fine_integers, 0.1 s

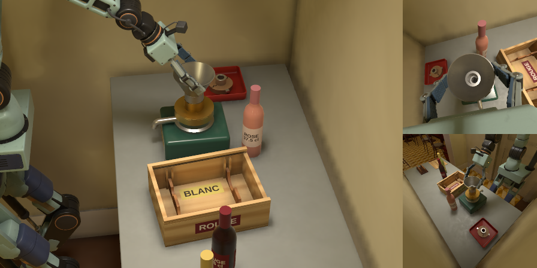R 579 8 244, 61 3 -79, 4 -100 0, 114. Base. Camera 407 -1457 1373, 9 73 -67, 99 -12 1
57934,812,24363,-29597,-673,-10141,11355,0,0,0

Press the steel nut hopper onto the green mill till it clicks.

58034,816,24563,-29575,-661,-10202,10461,-2,0,0
